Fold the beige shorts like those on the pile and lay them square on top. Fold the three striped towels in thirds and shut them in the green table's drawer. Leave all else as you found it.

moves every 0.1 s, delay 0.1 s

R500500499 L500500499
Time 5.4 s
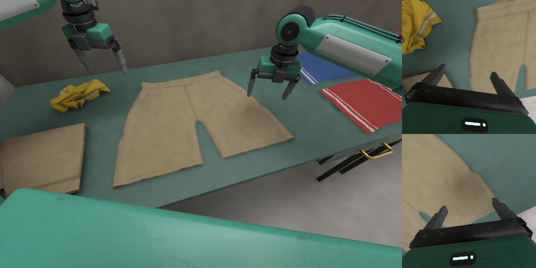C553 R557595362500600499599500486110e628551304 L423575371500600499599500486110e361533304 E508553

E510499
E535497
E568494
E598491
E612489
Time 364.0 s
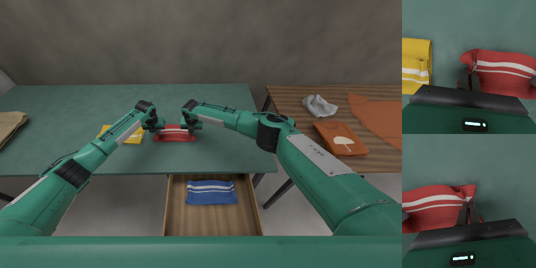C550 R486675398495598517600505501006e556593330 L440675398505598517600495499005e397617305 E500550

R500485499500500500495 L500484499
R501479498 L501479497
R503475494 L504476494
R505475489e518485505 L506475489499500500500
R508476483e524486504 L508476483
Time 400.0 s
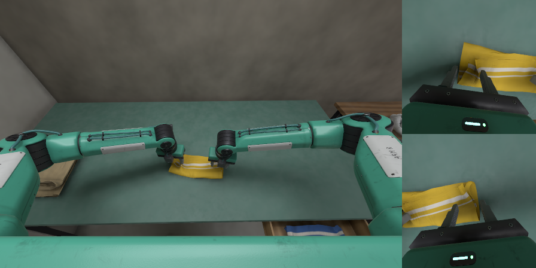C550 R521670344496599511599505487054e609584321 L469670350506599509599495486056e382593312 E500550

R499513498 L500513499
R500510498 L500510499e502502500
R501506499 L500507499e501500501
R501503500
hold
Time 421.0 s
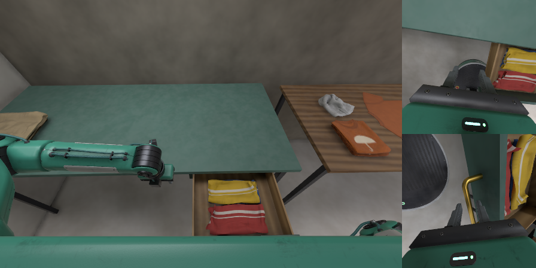C550 R541698262500587550500450587034e627629264 L462653319500599514600500500050e371587305 E500550

L500501499
R500501499501500500466
hold
hold
hold
hold
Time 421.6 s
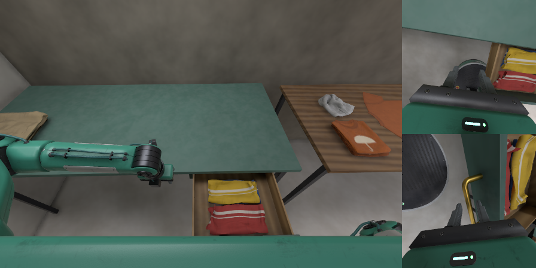C550 R541698262500586550500450586034e627629264 L462653319500599514600500500050e371587305 E500550

hold
hold
R500502497499500500500
hold
hold
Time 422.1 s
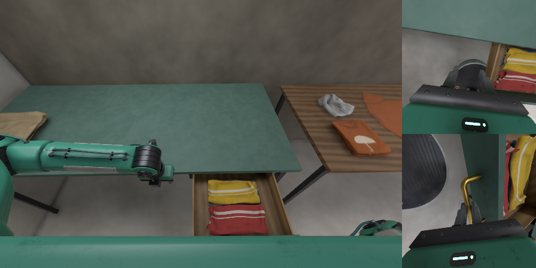C550 R541697262500586551499449586012e627629264 L462653318500599514600500500050e371587305 E500550

R500502500
R500502503e499499505
R500501508500501501500 L500500499
R500501515501502501500
R500501520502502501500
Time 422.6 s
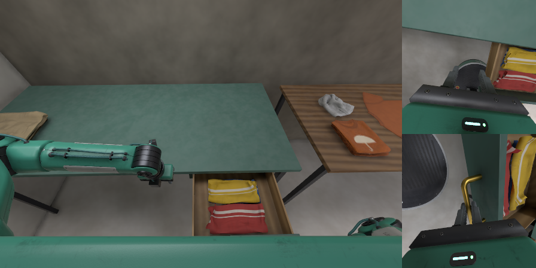C550 R541697264500587550498450587012e626628266 L462653319500599514600500500050e371587305 E500550

R500501522
R500501523503502501500
R500501524
R500501523503502501500e499496510
R500501523503502500500
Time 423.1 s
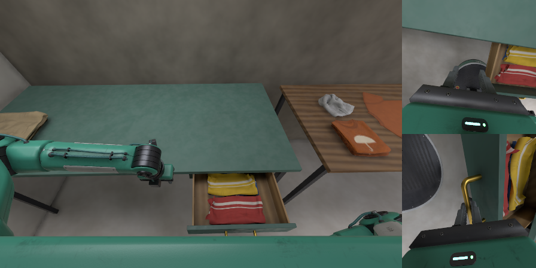C550 R541697274499586551498449586012e627626269 L462653319500599514600500500050e371587305 E500550

R500501524503502500500
R500501524503502500500
R500501524504502501500
R501500524505502501500
R501500524505502500500
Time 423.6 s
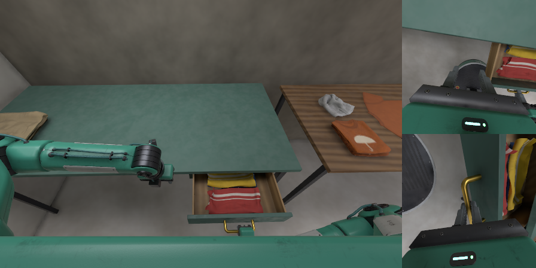C550 R541697284499584554498446584012e628623273 L462653319500599514600500500050e371587305 E500550

R501500524505502500500e497497509
R501500524505502500500
R501500524505502500500
R501500523504502500500
R501500523504502500500
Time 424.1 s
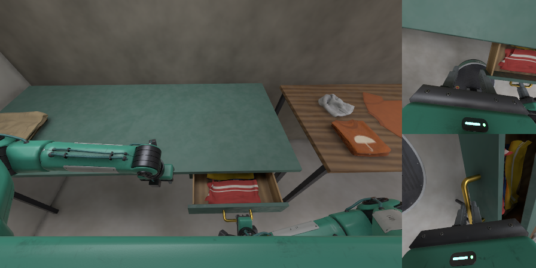C550 R540698294499581559498441581012e627622277 L462653319500599514600500500050e371587305 E500550

R501500524505502500500
R501499524505502500500
R501499524505502500500
R501499524505502500500e497497509
R502499524504502500500
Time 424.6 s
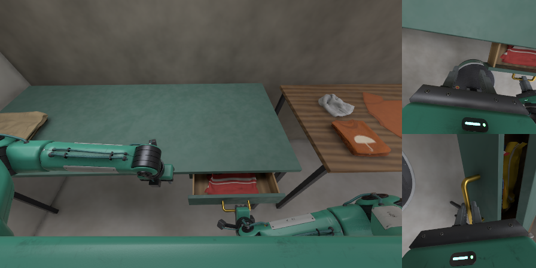C550 R540698305499578563498437578012e627621280 L462653318500599514600500500050e371587305 E500550

R502499524504502500500
R502499523504502500500
R502499523504502500500
R502499524504502500500
R502499524504502500500
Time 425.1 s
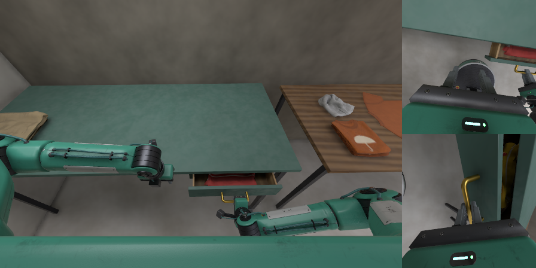C550 R540698315499575566498434575012e626619283 L462653319500599514600500500050e371587305 E500550

R502499524504502500500e497497508
R502499523504502500500e497497508
R502499521504502500500e497498506
R502499519504502500500e498499505
R502499515
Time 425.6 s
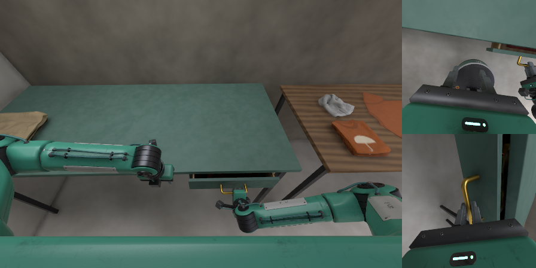C550 R540698324499573569498431573012e624618287 L462653318500599514600500500050e371587305 E500550

R502499511
R503499508
hold
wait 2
R503499505
R502499507
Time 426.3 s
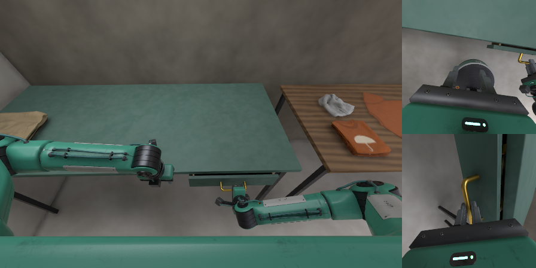C550 R540697327499572569498431572012e624617288 L462653318500599514600500500050e371587305 E500550

R502498509
R502498511
R502498512
R502498512
R502498511
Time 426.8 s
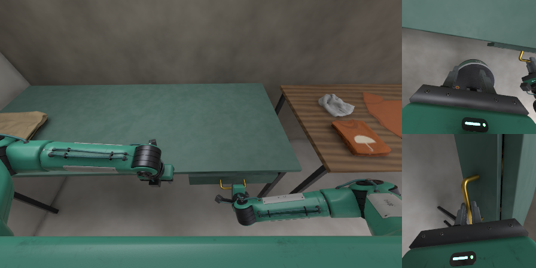C550 R540697330499572569498431572012e624617289 L462653318500599514600500500050e371587305 E500550

R502498511
R502498511
R502498511
R502498510
R502498508
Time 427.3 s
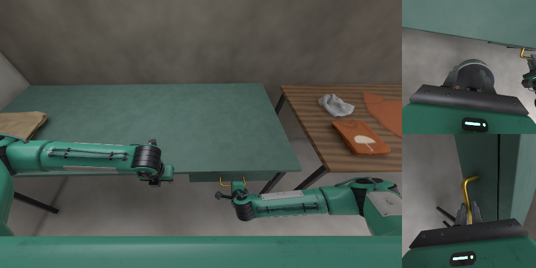C550 R540697333499572569498431572012e623616290 L462653318500599514600500500050e371587305 E500550

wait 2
R502498506
R502498505
R502499502
R501499500
hold
R501499499502502501515
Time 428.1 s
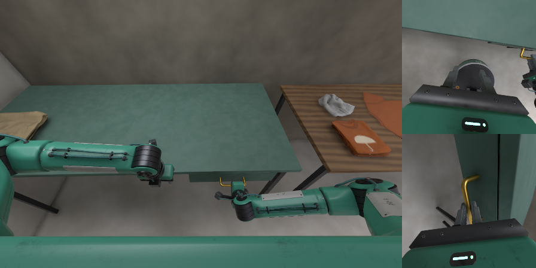C550 R540697333499572570499430572012e623617289 L462653318500599514600500500050e371587305 E500550

hold
hold
hold
R500501499500500500506
hold
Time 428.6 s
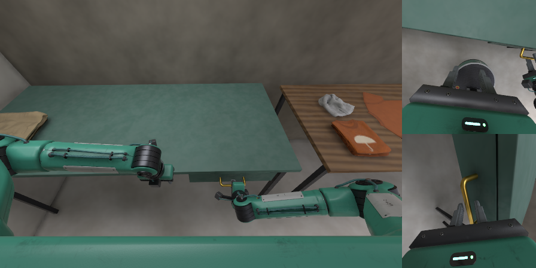C550 R540697333500571571500429571027e623617289 L462653318500599514600500500050e371587305 E500550

hold
R500500500
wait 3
R500496495
R500492490500500500503e502497501
R500487485
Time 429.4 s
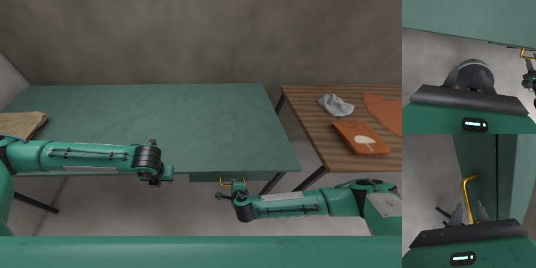C550 R540697332499571571500429571033e623617288 L462653318500599514600500500050e371587304 E500550

R500483482500500500507
R501480479
R502478477500500500507
R504477477499500500500
R506476477499500500510
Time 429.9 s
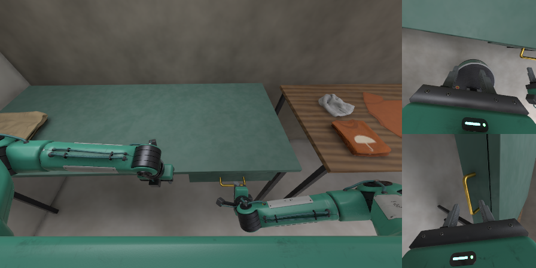C550 R540687323499571570500430571048e627615286 L462653318500599514600500500050e371586305 E500550

R507477477498500500500e511491495
R508479478497500500509e510490496
R509480480496501500500e511489495
R509482482496500500503
R508487486497500499500
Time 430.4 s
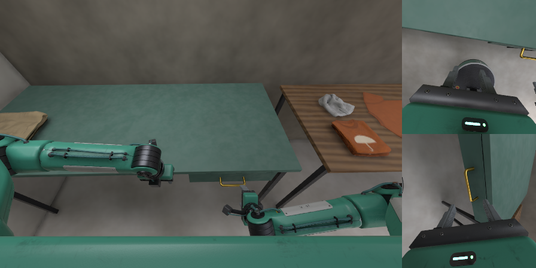C550 R544675311499574567500433574067e634610283 L462653318500599514600500500050e371586305 E500550

R505492491
R502496496499500500500
R501499498
hold
hold
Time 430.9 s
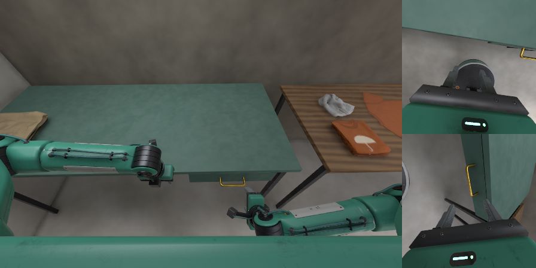C550 R547670307500577564500436577070e637607281 L462653318500599514600500500050e371587305 E500550

hold
hold
hold
hold
hold
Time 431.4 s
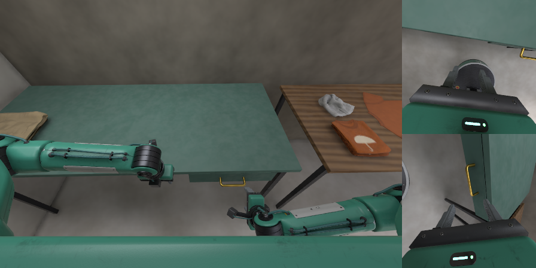C550 R547670307500577564500436577070e637607281 L462653318500599514600500500050e371587305 E500550

hold
hold
hold
hold
hold
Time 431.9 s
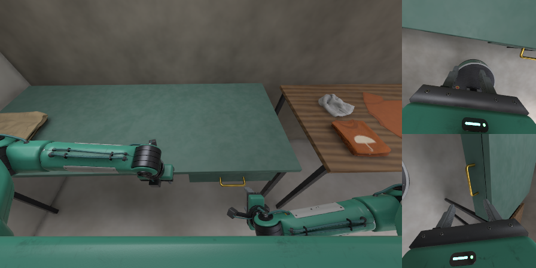C550 R547670307500577564500436577070e637607281 L462653318500599514600500500050e371587305 E500550

done
